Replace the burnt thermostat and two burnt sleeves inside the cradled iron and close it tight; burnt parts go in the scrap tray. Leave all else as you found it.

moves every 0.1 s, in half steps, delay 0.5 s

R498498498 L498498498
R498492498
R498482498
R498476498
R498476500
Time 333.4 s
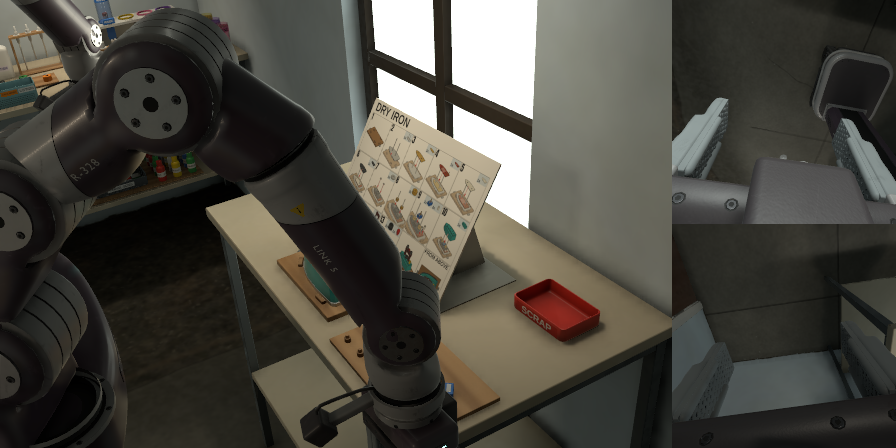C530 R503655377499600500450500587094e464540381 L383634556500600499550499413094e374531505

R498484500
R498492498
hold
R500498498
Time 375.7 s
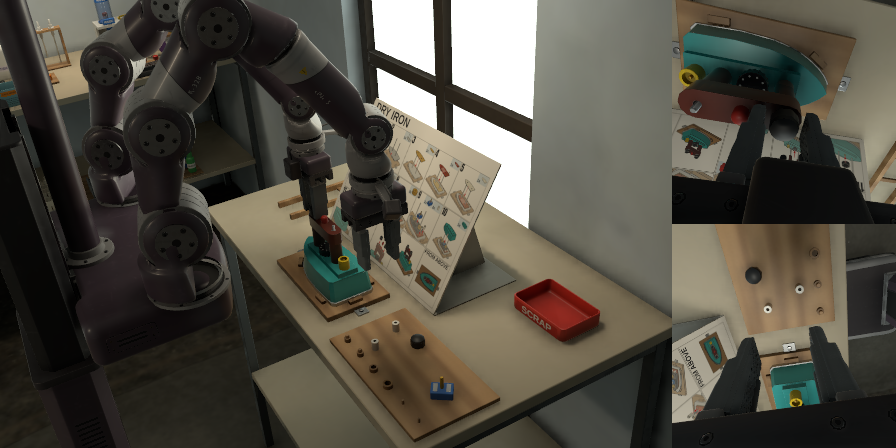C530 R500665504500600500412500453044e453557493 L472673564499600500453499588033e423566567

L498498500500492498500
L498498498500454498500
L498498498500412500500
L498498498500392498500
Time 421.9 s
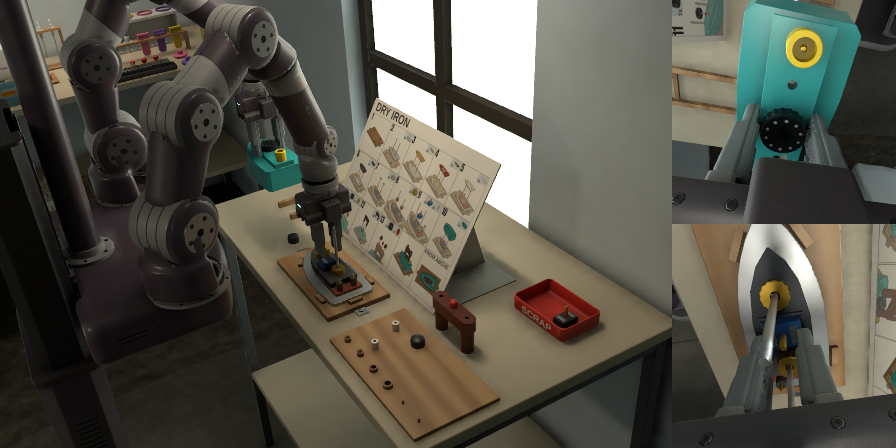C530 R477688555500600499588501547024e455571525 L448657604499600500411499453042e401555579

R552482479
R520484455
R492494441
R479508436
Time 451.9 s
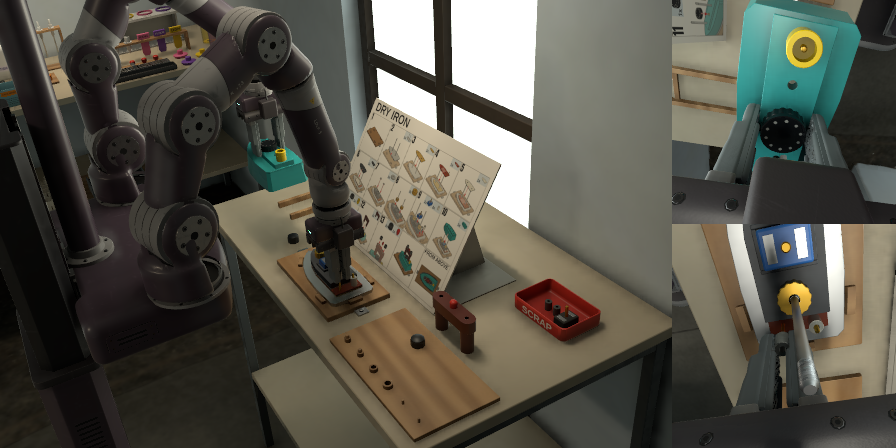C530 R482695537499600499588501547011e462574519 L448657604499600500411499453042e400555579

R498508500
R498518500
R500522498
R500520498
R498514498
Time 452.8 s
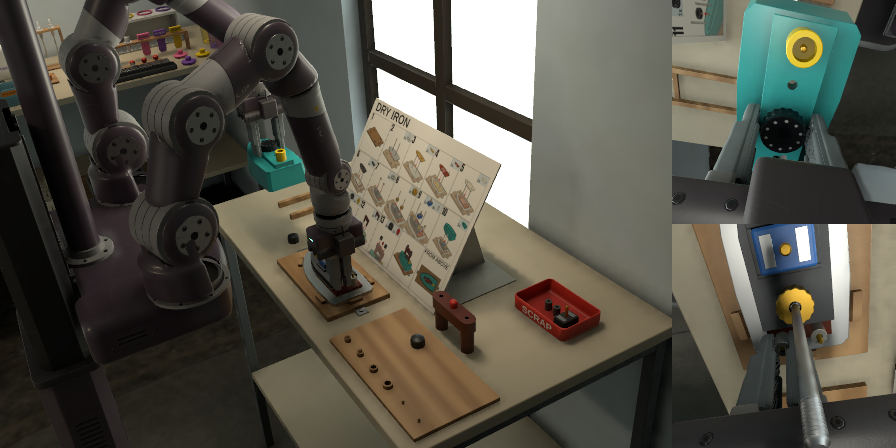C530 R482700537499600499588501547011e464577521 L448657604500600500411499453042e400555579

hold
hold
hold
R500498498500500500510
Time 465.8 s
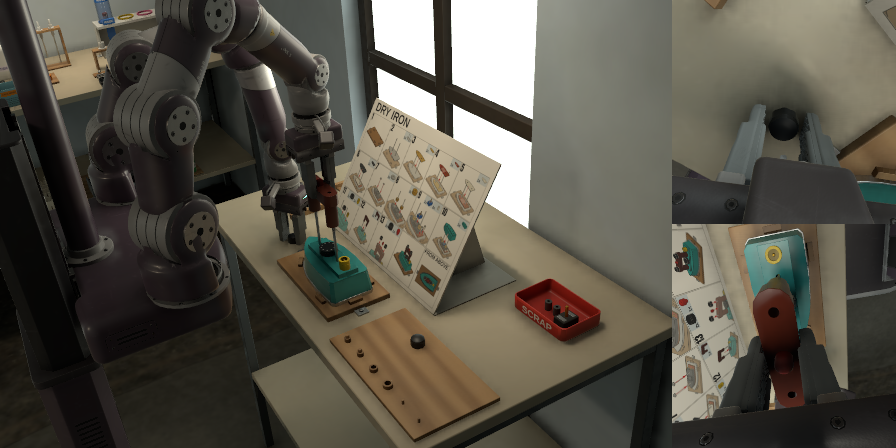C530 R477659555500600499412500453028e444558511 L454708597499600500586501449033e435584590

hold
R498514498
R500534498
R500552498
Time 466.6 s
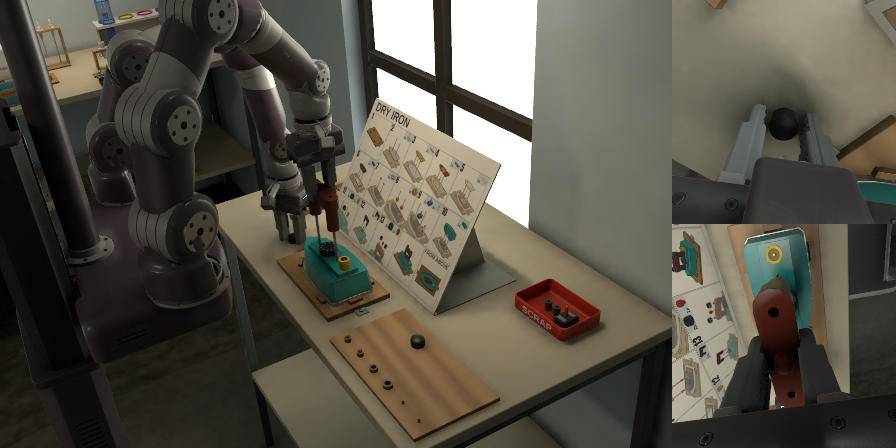C530 R477663555500600500412500453028e446560513 L454708597499600500586501449033e435584590

R500518498
hold
hold
hold
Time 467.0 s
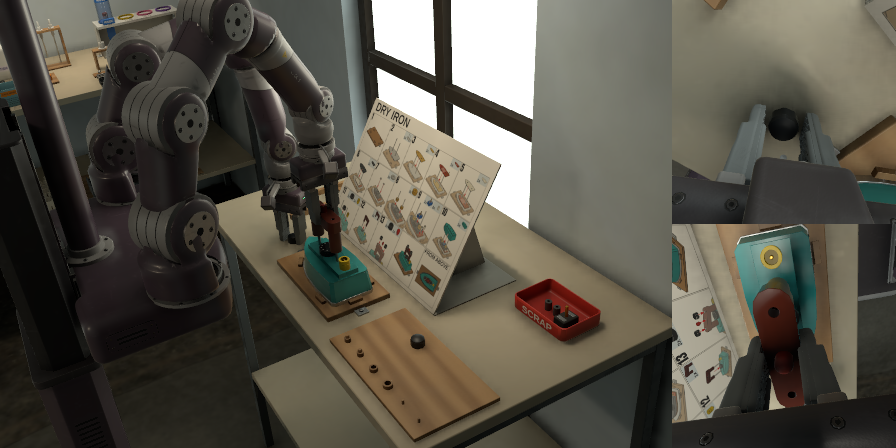C530 R477676555500600500412500453028e450565519 L454708597499600500586501450033e435584590

R500498498500500500500
hold
hold
hold
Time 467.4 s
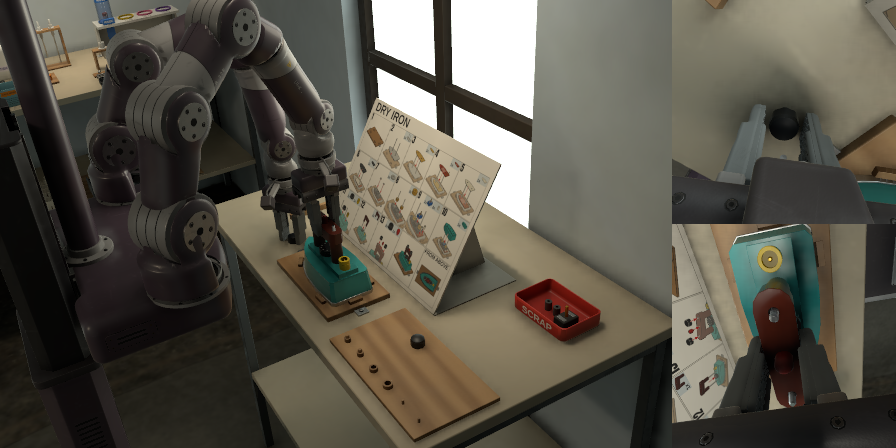C530 R477679555500600499412500453028e451566520 L454708597499600500586501449033e435584590

hold
hold
hold
hold
R500498498500500500516 L500498498500500500467
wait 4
R498490498 L498494500
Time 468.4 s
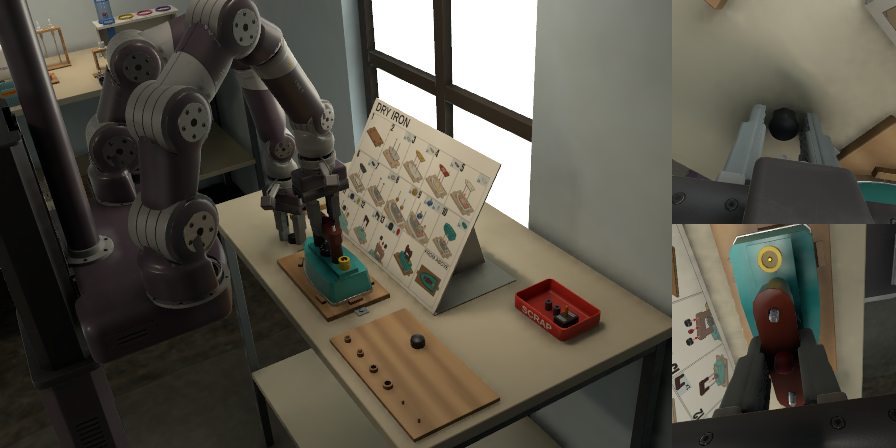C530 R477679555500600499412500453028e451566520 L454708597499600500586501449030e435584590

R498474498 L498484500
R499446494502502500500 L499470496500494500500
R503416490 L503456490500488500500
R513410476500502500500 L507448481500476500500
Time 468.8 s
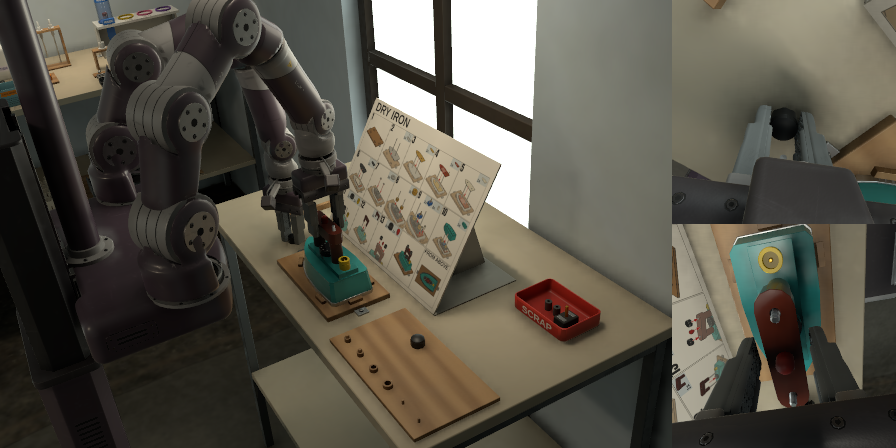C530 R477679555500600499412500453044e451566520 L454708597499600500586501449024e435584590

R526426456498504500500 L510444472500460500500
R542454436498508500500 L518442467500448500500
R555484418500510500500 L519442461500442500500
R560510409500510500500 L522442457500436500500
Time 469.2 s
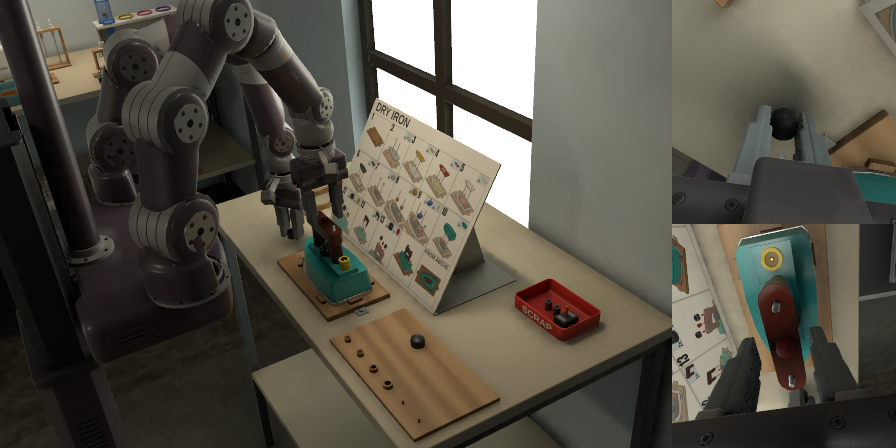C530 R477668554500600500411500453044e447561514 L455702596500600500588500453024e432579588

R562530407498510500500 L524442454498430500500
R558544411498510498500 L524442452498426500500
R557556415498512498500 L523440450498424500500
R552566420498512498500 L525440450498422500500
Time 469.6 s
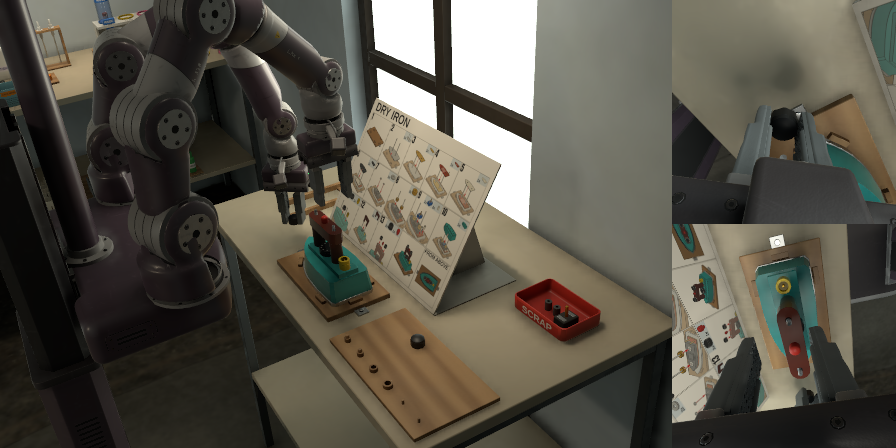C530 R486657541500600501409500458044e445557504 L458690590500600500599500487024e427571581

R550572424498510498500 L525442450500422500500
R546578427498510498500 L524448452500424498500
R545582431497510496500 L522452455498428498500
R540584438497510496500 L519462459498438500500
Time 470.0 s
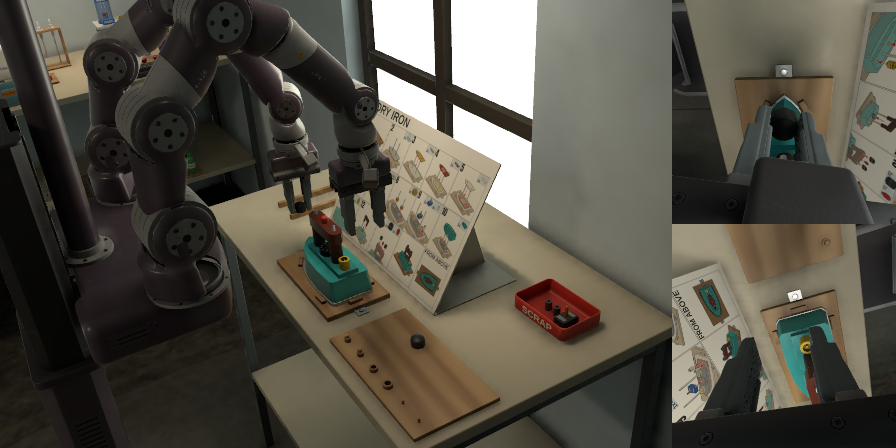C530 R499666523499600501406499465044e454560500 L464678579499600500591501541024e422565574

R533584447498508498500 L516472468500448500500
R523570462500506498500 L509488479500464500500
R509552481 L504500487498480500500
R501528494 L499504496498490500500
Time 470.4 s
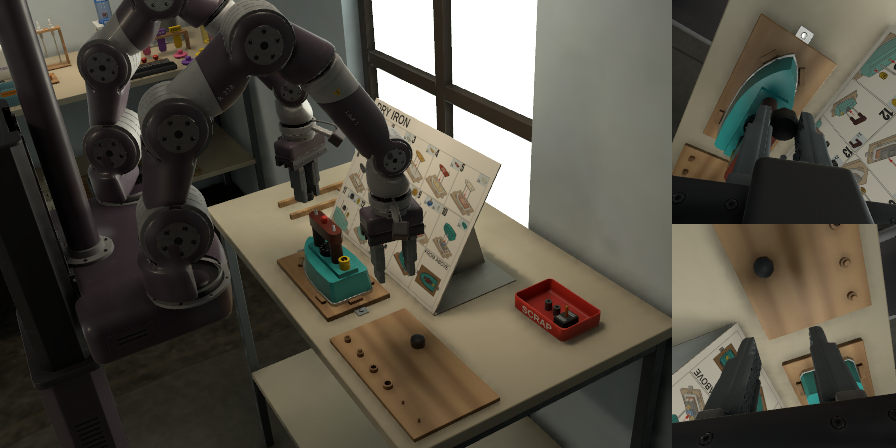C530 R509683508499600500404499472044e469569497 L469666569500600500556500583024e418561569

R498510498498500498500 L498500500
hold
hold
hold
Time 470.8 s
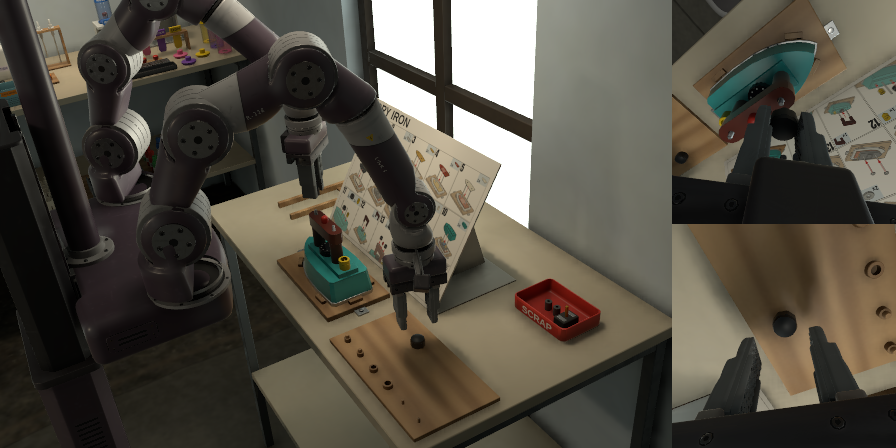C530 R515698499499600501403499477044e480579494 L472663564499600500530500595024e419561567

hold
hold
L496498503
hold
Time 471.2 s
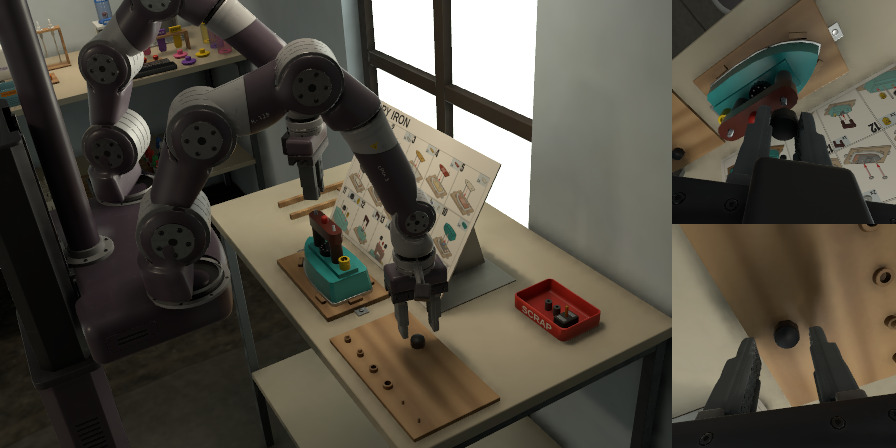C530 R515699499500600500403500477044e481580494 L472663564499600500529501596024e419561567

R498498502
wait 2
R494512501500500500489 L496518499
R492526501 L496536499
R494532501 L496536499
R498528500 L498524500
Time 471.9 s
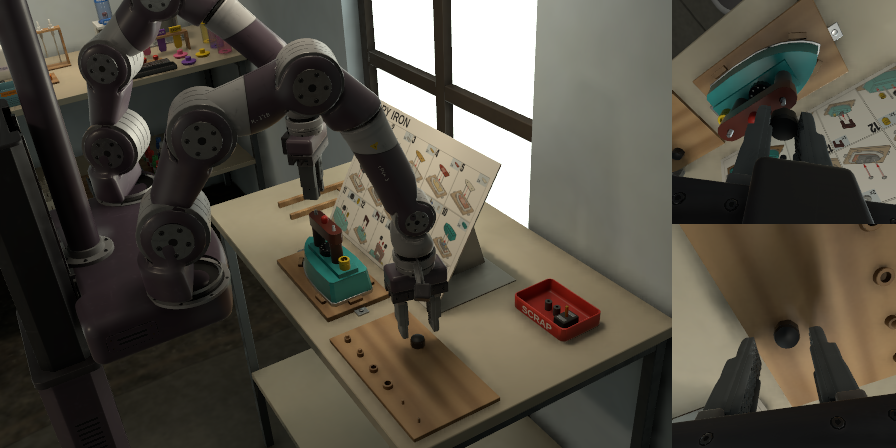C530 R515699499500600500403500477044e481580495 L472663564499600500529501596024e419561567

R498516500 L498516500
L496512501
L496506501
hold
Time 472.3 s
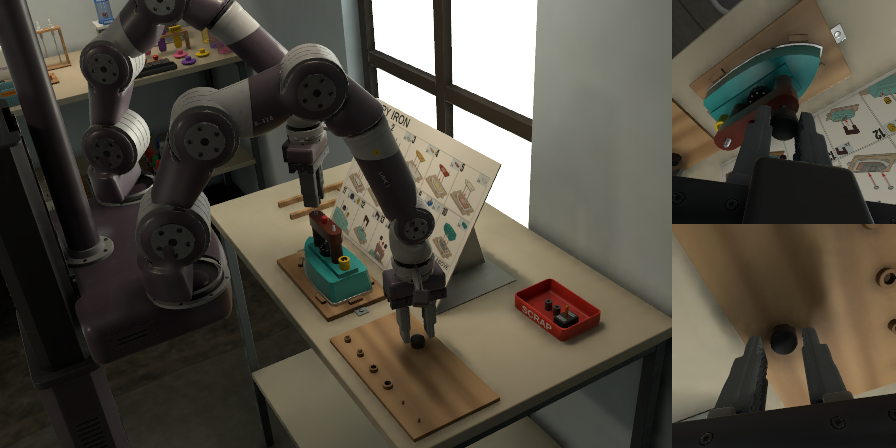C530 R514704499500600500403500477033e483584495 L472669564499600500529501596024e422564567

hold
R498498500500500500467
hold
hold
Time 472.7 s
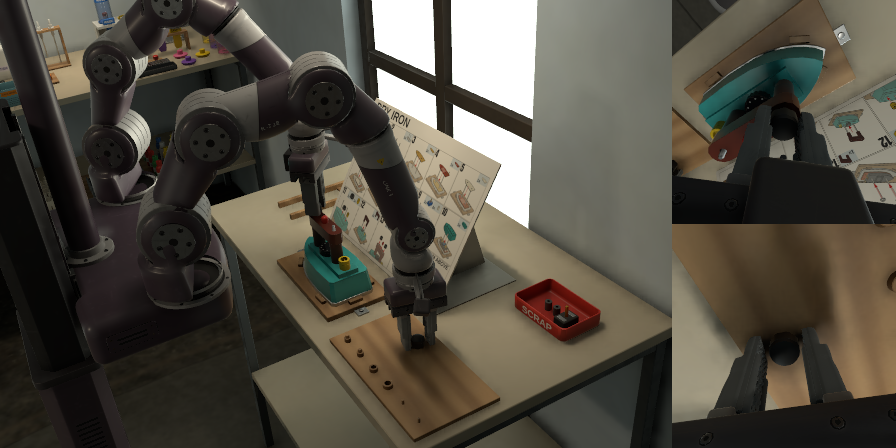C530 R514706499500600500403500477033e484585495 L472672564499600500529501596024e424565567

hold
R496494501 L498500500500508500500
R496488501 L498504500500524500500
R498480500 L496506501500552498500
R498474502500498500500 L498504500500586498500
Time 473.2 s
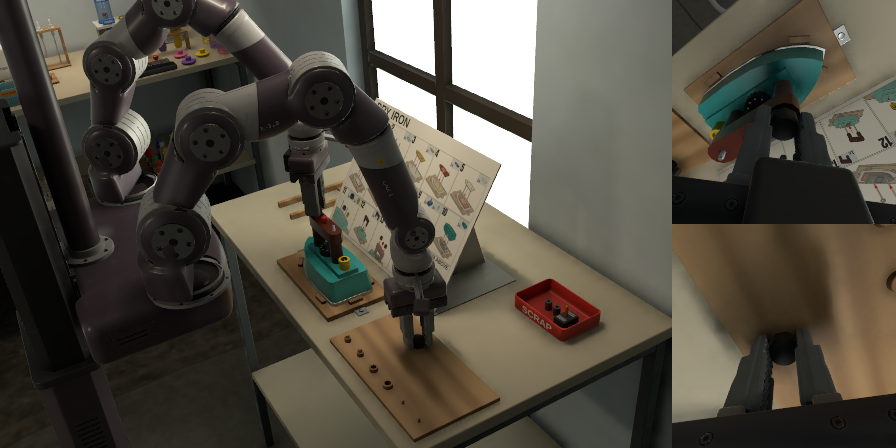C530 R514706499500600500403500477023e485585495 L472672564499600500529501596024e424565567

R494470503500490500500 L498504500502610500500
R490464503500478500500 L498504500502616500500
R486456504500466500500 L498504500500618500500
R485448506500456500500 L498504500500618500500
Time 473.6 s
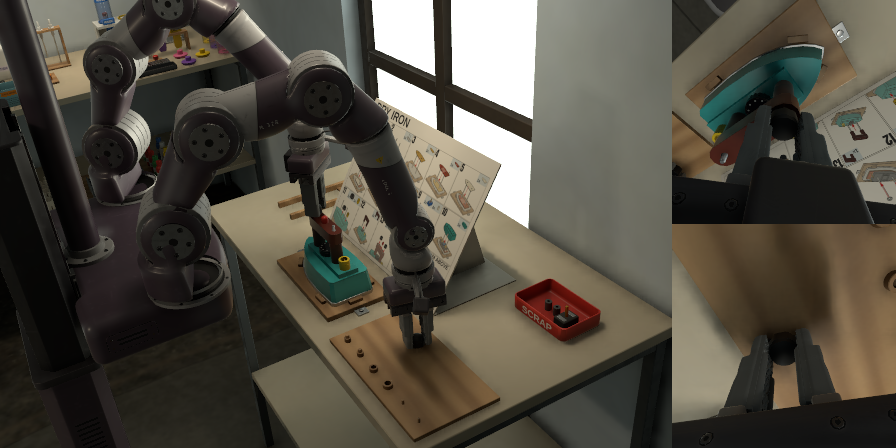C530 R514705499500600500403500477023e483584495 L472673564499600500541501591024e424565567

R481444507500450500500 L496504501500618500500
R479442507500446500500 L498504500500618500500
R479438507498444502500 L498504500500618500500
R479438507498444502500 L498504500500618500500
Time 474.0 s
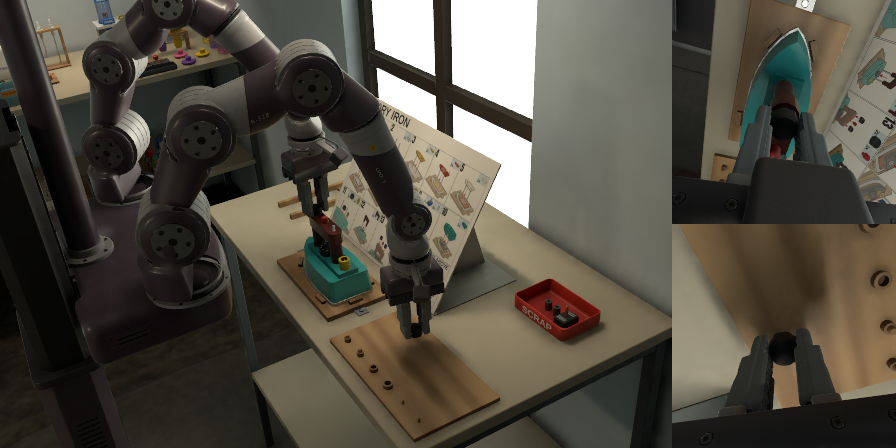C530 R513698500500600500406500466023e479578495 L472673564499600500594501535024e424565567

R479438507500442500500 L498504500500618500500
R479436507500440500500 L498504500500618500500
R477436507500440502500 L498504500500620500500
R478442505500444502500 L498504500500620500500
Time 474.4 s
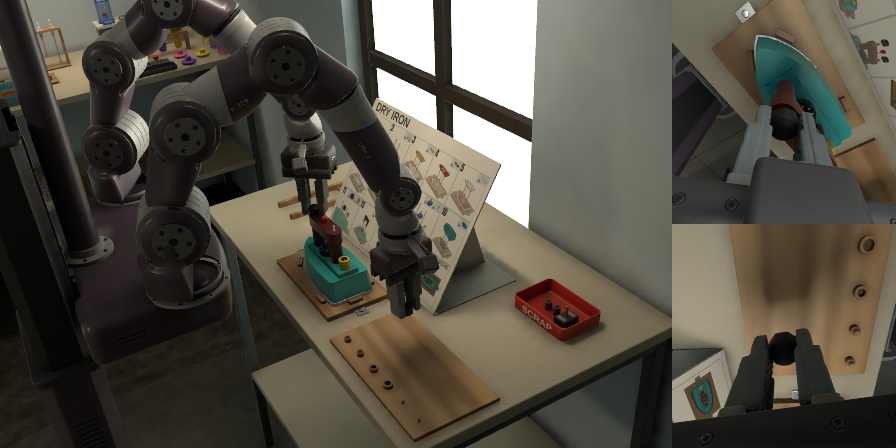C530 R509686501501600500426500433023e470569494 L472673564499600500587501451024e424565567

R480450505500452502500 L498504500500618500500
R486460504500462500500 L498504500500618500500
R488472504498472500500 L498504500500618500500
R492480503498482500500 L498504500500618500500
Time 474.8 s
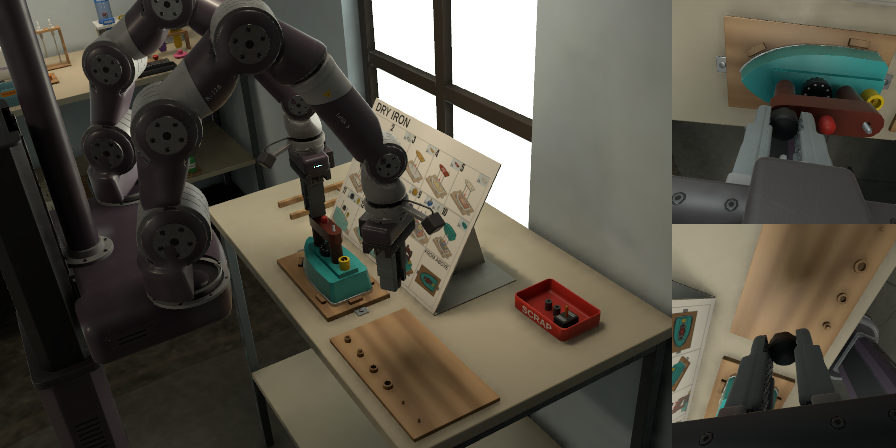C530 R504672503501600500462500408023e458561493 L471673564499600500518500402024e424565567

R496488503500490500500 L498504500500618500500
L498504500500618500500
L498504500500618500500
L498504500500618500500
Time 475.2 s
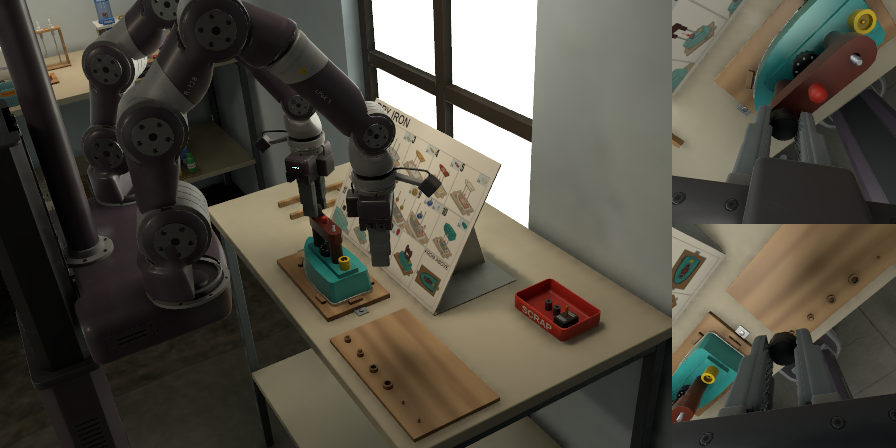C530 R501663504500600500494500400023e451557492 L472673564499600500436499423024e424565567

L498504500500620500500
L498504498500620500500
L498504498500618500500
L498504498500618500500
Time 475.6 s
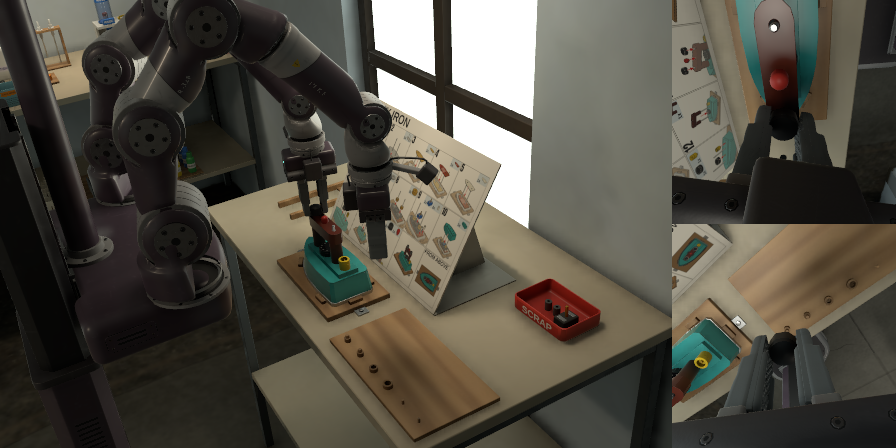C530 R500661504500600500501500400023e450557492 L472673564499600500400499500024e424565567

L498504500500592500500
L498504500500546500500
hold
hold
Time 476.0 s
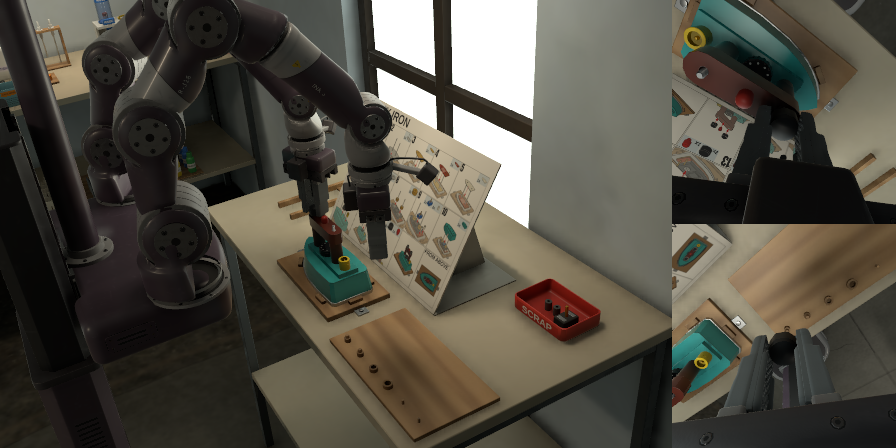C530 R501661504500600500501500400023e450557492 L472673564499600500436500577024e424565567

L496502501500486500510
L496500501500468500508
L498498500500432498500
L498496498500398498500
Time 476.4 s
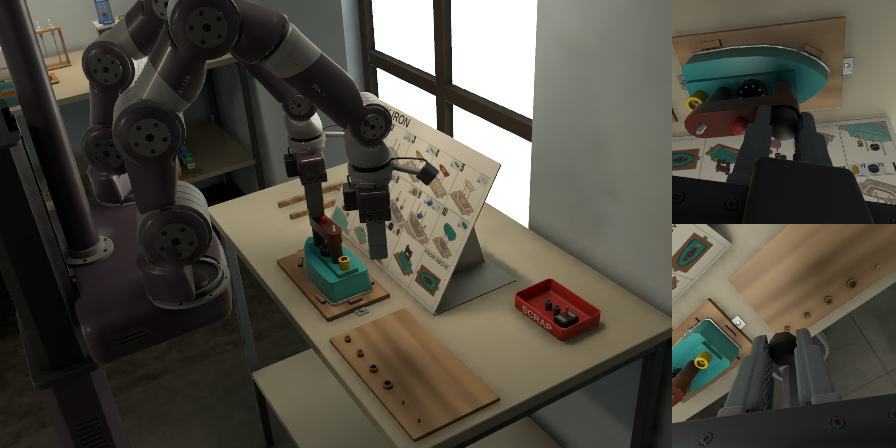C530 R500661504500600500501500400023e450557492 L472673564499600500483500599024e424565567

L498498498500384500500
L498498500500380500500
L498498500500380500500
L498498500500380500500
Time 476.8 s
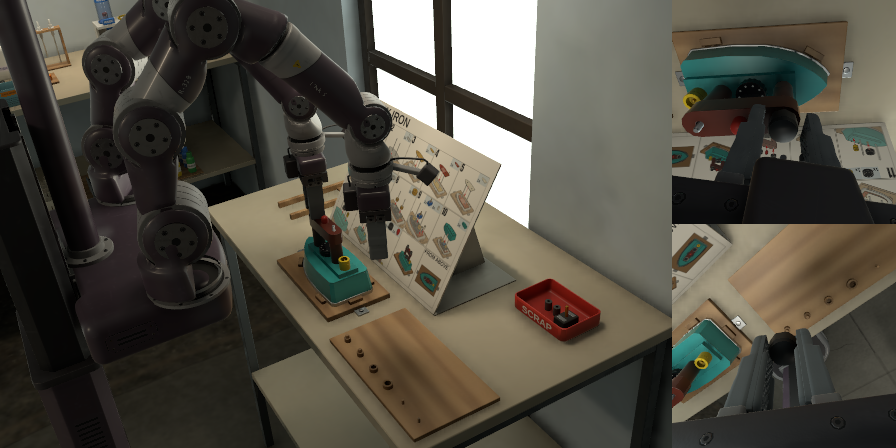C530 R501661504500600500501500400023e450557492 L472673564499600500466500594032e424565567

L498498500500380500500
L498500500500380500500
L496500501500380500500
L496498501500380500500
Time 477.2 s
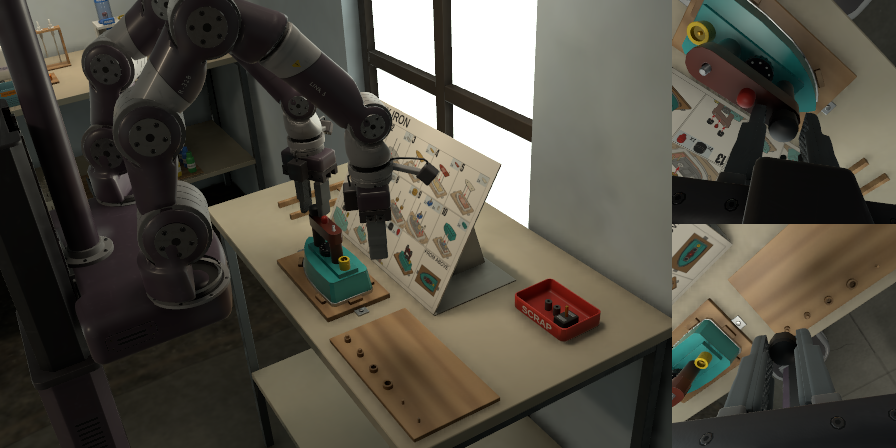C530 R501661504500600500501500400023e450557492 L472673564500600500406500535032e424565567

L498498500500380498500
L498498500500380498500
L498498500498380500500
L498498500498380500500
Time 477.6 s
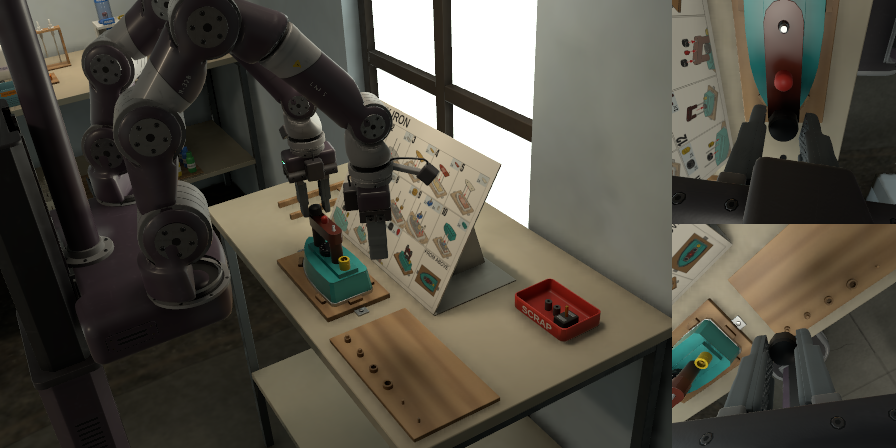C530 R501661504500600500501500400023e450557492 L472673564499600500414499449032e424565567

L498500500500380500500
L496500501500380500500
L496498501500380500500
L498498500500382498500
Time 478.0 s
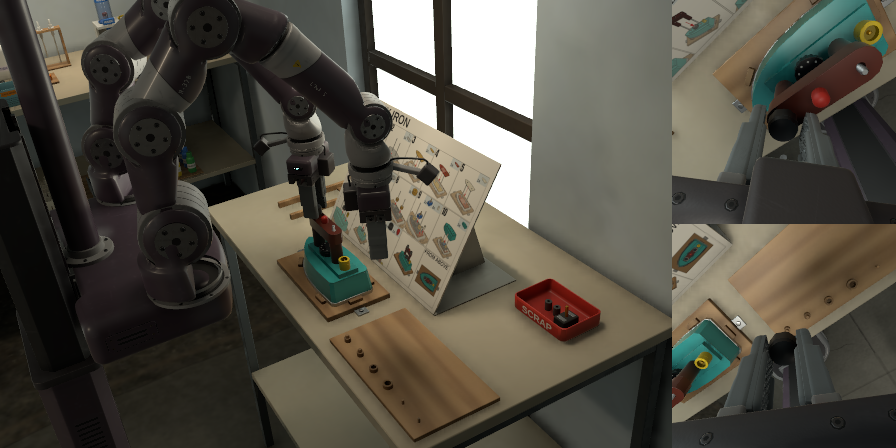C530 R501661504500600500501500400023e450557492 L472673564500600500486500401032e424565567

L498498500500380498500
L498498500500380500500
L498498500500380500500
L498500498500380498500
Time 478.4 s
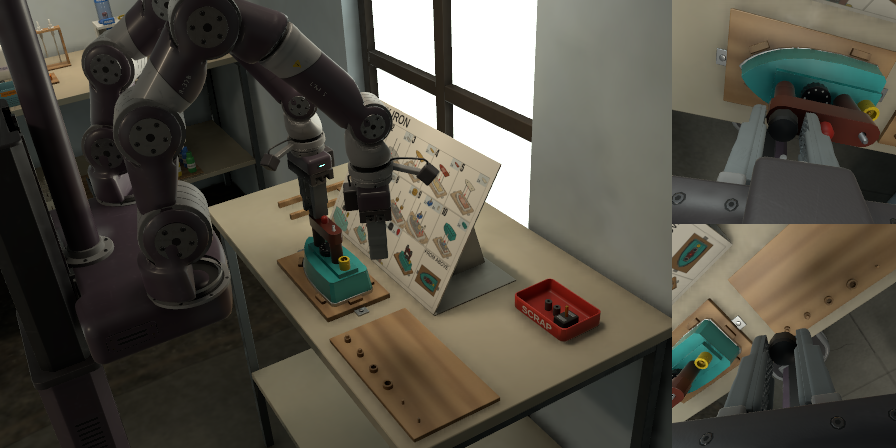C530 R501661504500600500501500400023e450557492 L472673564499600500568501427032e424565567

L496500499500380498500
L496498501500388500500
L498498500500430500500
L498498500
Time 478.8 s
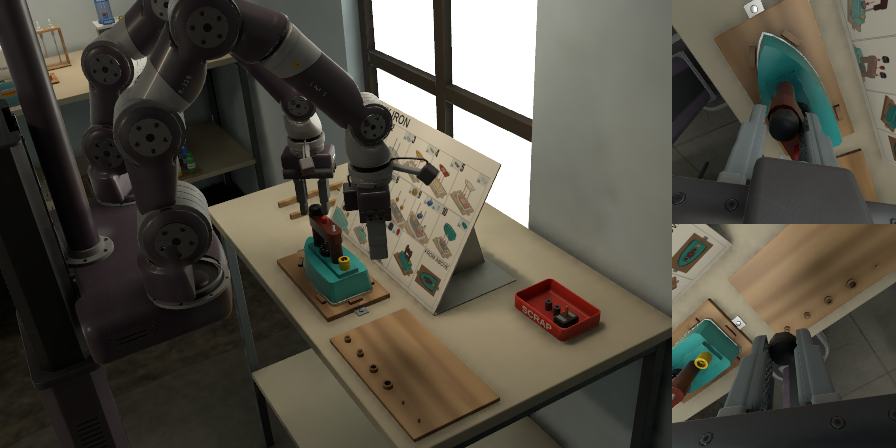C530 R501661504500600500501500400023e450557492 L472673564499600500600501508032e424565567

hold
hold
L498498500500500498468
hold
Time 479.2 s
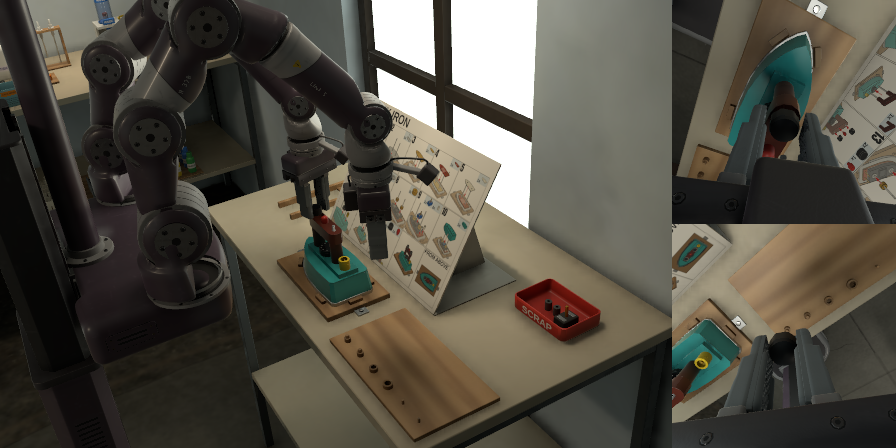C530 R501661504500600500501500400023e450557492 L472673564499600500562500579032e424565567

L498500500500500500500
hold
L496500501500526500500
L496500501500570500500
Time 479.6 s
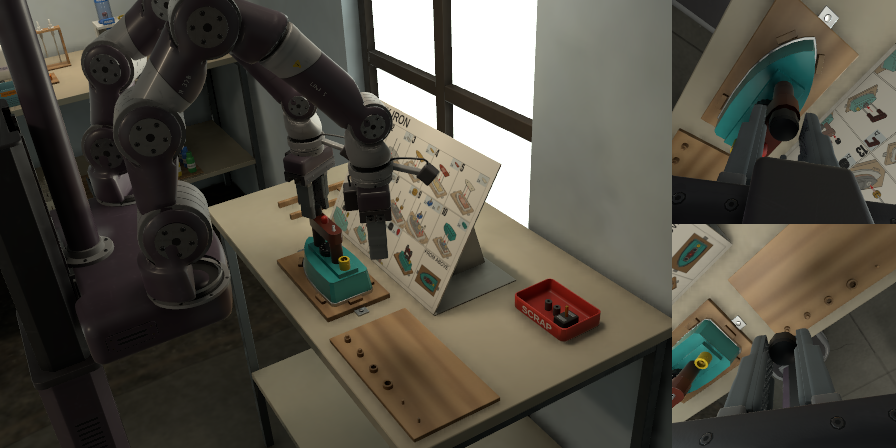C530 R501661504500600500501500400023e450557492 L472673564500600500558500581026e424565567

L498500500500602500500
L498500500500612500500
L498500500500614500500
L498500500500614500500
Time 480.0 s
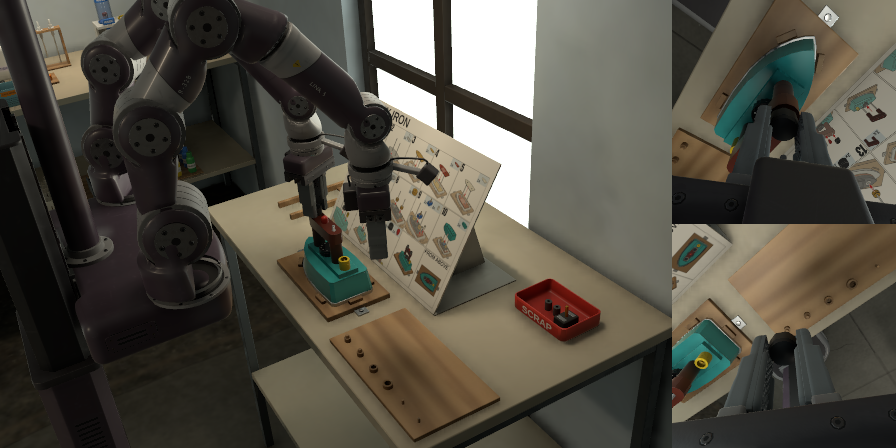C530 R501661504500600500501500400023e450557492 L472673564500600500564500577024e424565567

L498500500502612500500
L498500500502612500500
L498500500502612500500
L498500500502614500500
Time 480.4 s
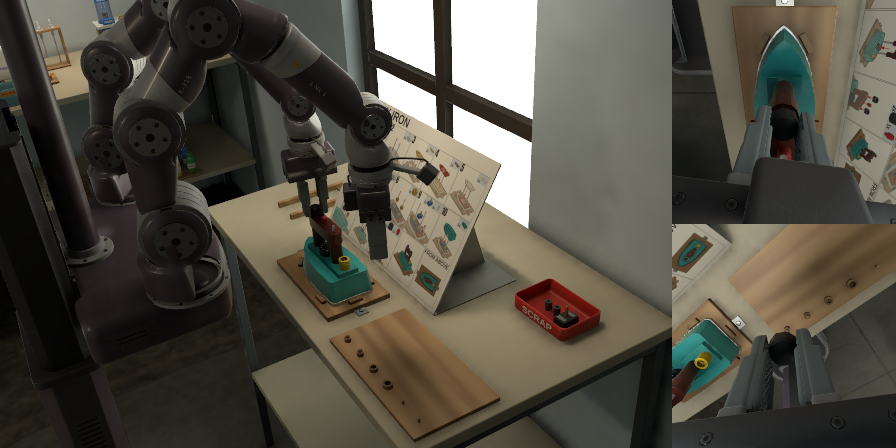C530 R501661504500600500501500400023e450557492 L472673564500600500600500508024e424565567

L498500500502614500500
L498500500502614502500
L498500500502614502500
L498500500502612500500
